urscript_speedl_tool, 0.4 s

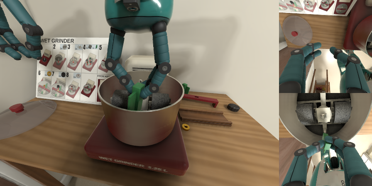R -5 81 151, -2 99 -14, 99 0 -16, 3, tips 0 -10 144, 12 6 144, -12 14 147. L -257 32 230, 0 100 1, 99 0 -17, 22, tips 0 20 146, 12 -19 147, -12 -19 146. Base. Head -2 32. Camera 276, 0 53 85, 100 0 0

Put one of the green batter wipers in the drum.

speedl(in_tool([0.006, -0.008, 0.003, -0.18, 0.02, -0.30]), a=5) # right
rq_move(255) # right
set_thumb([0.000, 0.000, 0.000]) # right
set_index([0.000, 0.000, 0.000]) # right
set_middle([0.000, 0.000, 0.000]) # right
speedl(in_tool([0.000, 0.000, 0.000, 0.00, 0.00, 0.00]), a=5) # left
rq_move(211) # left
set_thumb([0.000, 0.000, 0.000]) # left
set_index([0.000, 0.000, 0.000]) # left
set_middle([0.000, 0.000, 0.000]) # left
set_base([0.000, 0.000, 0.000])
set_head([0.00, 0.00])
